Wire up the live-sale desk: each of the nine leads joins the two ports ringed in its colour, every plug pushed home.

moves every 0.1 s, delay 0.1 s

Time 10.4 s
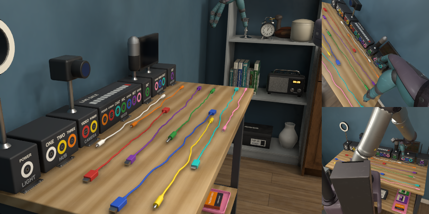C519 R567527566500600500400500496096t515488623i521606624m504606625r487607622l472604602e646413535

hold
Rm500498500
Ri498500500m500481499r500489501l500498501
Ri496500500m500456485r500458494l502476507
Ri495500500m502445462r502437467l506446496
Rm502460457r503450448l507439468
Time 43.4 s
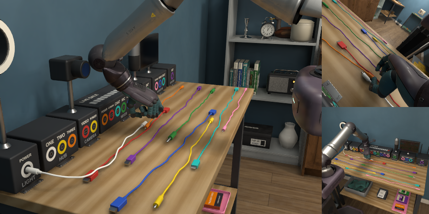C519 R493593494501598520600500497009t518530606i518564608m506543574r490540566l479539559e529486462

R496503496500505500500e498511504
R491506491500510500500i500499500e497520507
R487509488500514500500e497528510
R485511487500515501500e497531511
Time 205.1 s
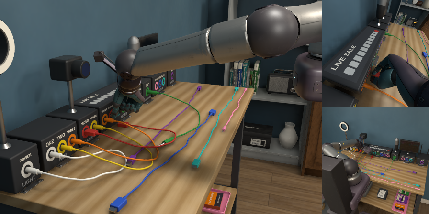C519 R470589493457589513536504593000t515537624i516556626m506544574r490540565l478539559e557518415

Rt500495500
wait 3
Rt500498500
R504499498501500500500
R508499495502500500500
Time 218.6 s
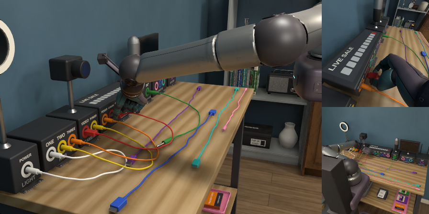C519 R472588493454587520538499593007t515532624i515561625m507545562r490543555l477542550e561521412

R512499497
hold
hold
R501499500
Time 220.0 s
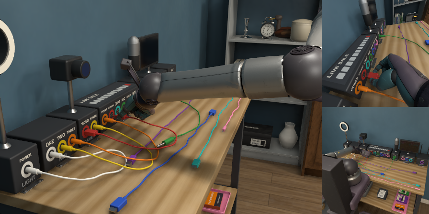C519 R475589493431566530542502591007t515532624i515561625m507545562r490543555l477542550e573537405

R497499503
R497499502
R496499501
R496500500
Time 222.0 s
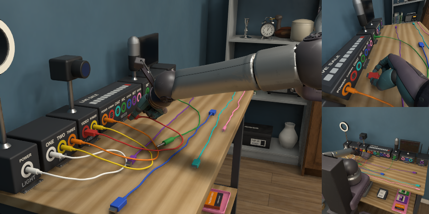C519 R487589492435571527540502592006t514533624i516562626m507545562r490543555l477542550e577527400

R554498514496498489500t504525490i505474489
R554498514496499488500t504528489i505472488
R553499514496499488500
R551501515496499489500
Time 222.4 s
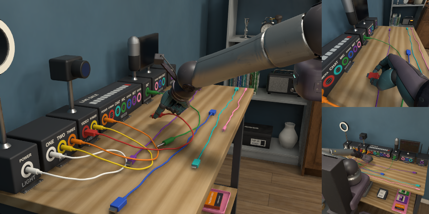C519 R505589496444580522538501592006t514533624i515561626m507545562r490543555l477542550e578512398

R544505513497498490500
R532512509497499492500t505524491i503475490
R520516506498499494500t506526489i503473488
R510516503498499495500t505520494i504480493
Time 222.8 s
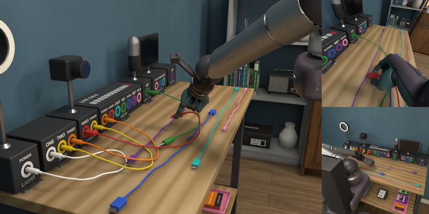C519 R520590500453587518537501593006t513533624i515561626m507545562r490543555l477542550e576501401

R505512502t503513496i503486495
Rt502513496
hold
Rt501514496
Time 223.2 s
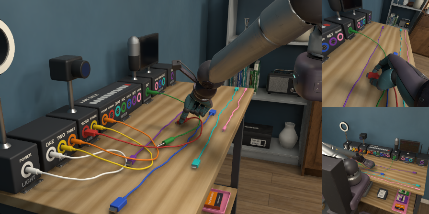C519 R522595501457589516536501593006t515532625i517561626m507545562r490543555l477542550e573501403

hold
hold
Rt501507498i500493498
Rt501500500i500501500
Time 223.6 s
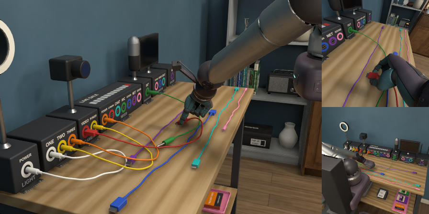C519 R523595501457589516536501593007t515532625i517561626m507545562r490543555l477542550e573501403

Rt500498500i500502500
Rt500496500i500504500
Rt500490500i500509500m500499503r500499502l501499502
Ri499509500m500499506r500498506
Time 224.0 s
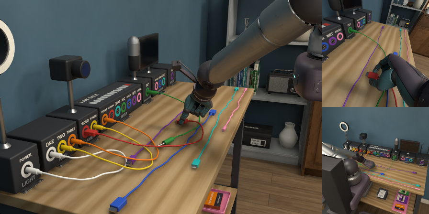C519 R523595501457589516536501593010t515530625i516564626m507545562r490543555l477542550e573501403

Rt500494500r500499504l501498505
Rt500499500i499502500m500500506r501497504l501497504
Rm500500506r500499505l501498505
Rm500500505l500499504
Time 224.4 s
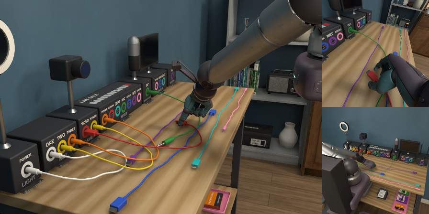C519 R523595501457589516536501593023t515521625i515573626m507544568r490541560l478540554e573501403

Rr500501503
R501499501r500500502
R501497501m500500501l501500501
R501494501r500500501
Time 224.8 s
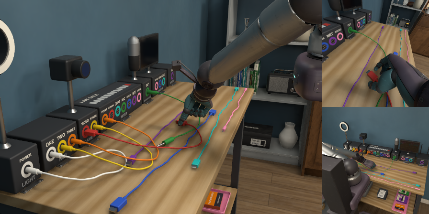C519 R523595501457589516536501593022t515521625i515573626m507544573r490540565l478539559e573501403

R502490500
R505486499
R507483498
R509481497
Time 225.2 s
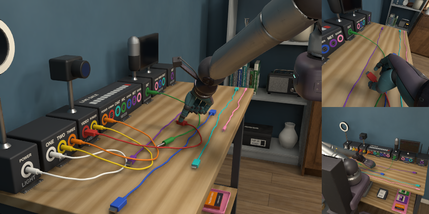C519 R523592501457589516536501593022t515521625i515573626m507544574r490540566l479539560e574499403

R508483498
hold
hold
hold
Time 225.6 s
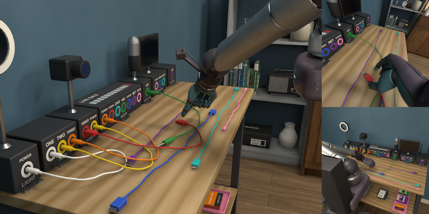C519 R525587500457589516536501593022t515521625i515573626m507544574r490540566l479539560e577494402

hold
R501494499500507500500t500505499i500494499
R501490497500514500500t501512497i501488497m500500498r500500498l500501498
R500492493500523499500t500506499i500494499m499500500r500500499l500501500
R500498490501529499500t500498501i500502501m500500501r500500501
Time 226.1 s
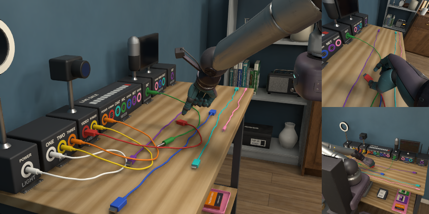C519 R525586500458589519542501591014t515526624i515567625m507544574r490540566l479539559e579497400

R500506491501529499500r500500501l500500501
R500510494501524500500
R501509498500516500500
hold
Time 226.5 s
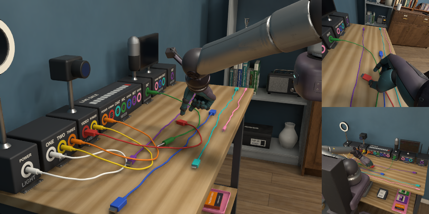C519 R525586497466589530565499576016t515525625i515569626m507544574r490540566l479539559e579508398

hold
hold
hold
R498505503500499500500
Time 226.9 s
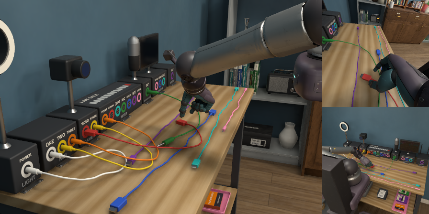C519 R525588497469589533573500568017t515525625i515569626m507544575r490540566l479539559e578510399

R496511506499498500500
R494516508
R495517508499498500500
R497516506
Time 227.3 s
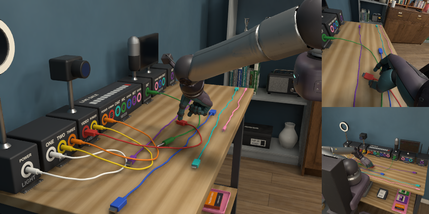C519 R524591498469589532572500570017t515525625i515569626m507544575r490540566l479539559e576511400

R499514503
R500512502
R501509501
R501505501
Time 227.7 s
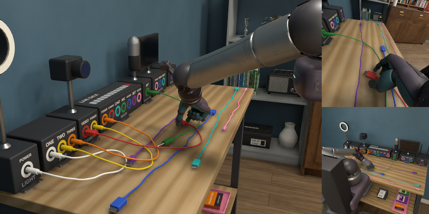C519 R523597500469589532571500570017t515525625i515569626m507544575r490540566l479539559e573514401

hold
hold
Rt499506500i500494500
R500501500
Rt499507500i500493500
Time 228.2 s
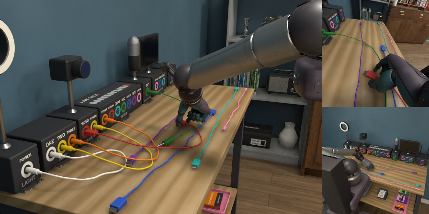C519 R523597500468589532571500570017t516525625i516569626m507544575r490540566l479539559e573514401

Rt499507499i500492499
R501501501t499507499i500493499
Rt499503499i500497499
R502500501t500513496i502489496m500500498r500500499l500500499
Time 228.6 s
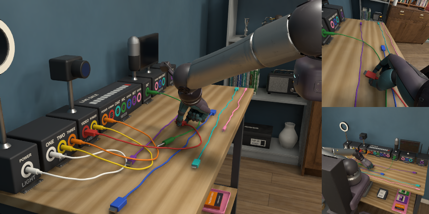C519 R523597500468589532571500570009t516529625i515561626m507544575r490540566l479539559e573514401

Rt501523492i504480492m500500497r500500497l500500497
R501498501t502529489i505474489m500500497l501500497
R501495501t501524491i503477491m500500497r500500497
R501491501t501516495i502485495m500500497r500500497l501501498
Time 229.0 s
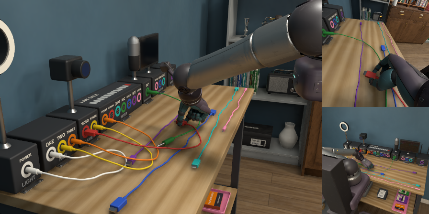C519 R523597500468589532571500570006t516531624i517560625m507544572r490540564l478539558e573514401

R501487501t501512497i502488496m500500497l501500498
R501481500i502487496m500500497r500500497l500500498
R501473500500499500500m500500497l500500498
R501460501500496501500m500500497r500501497l500500498
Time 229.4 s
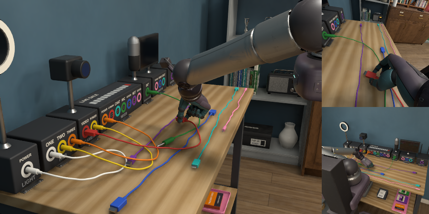C519 R523593500469589532571500570007t515531625i515561626m507544568r490540560l479540555e574512401

R500449501500491501500e516469494
R493443499501487500500m500500497r500501498l500501498
R482445496501484500500
R464463492500482500500t502515495i502486495m500501498r499501499
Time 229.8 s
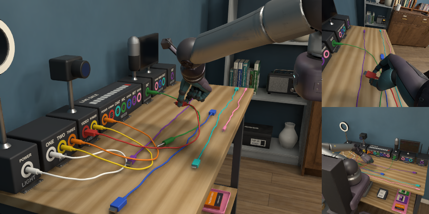C519 R522578500466589529565500576007t515531625i515561626m507544565r490541558l479540552e578502399

R449485488500481500500l500501499
R441507487500481500500t502513496i502488496r500501499
R440522486500482501500t501514496i502486495r500502499
R443532487500486501500
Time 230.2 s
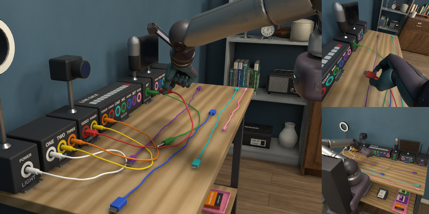C519 R507570496461589521548500588007t516531624i515561626m507545563r490542556l478541551e577497401

R446538488t502517495i503484494
R451538491500496500500t502520494i503481493
R457533495t503522492i504479491
R466524500t503525491i505476490
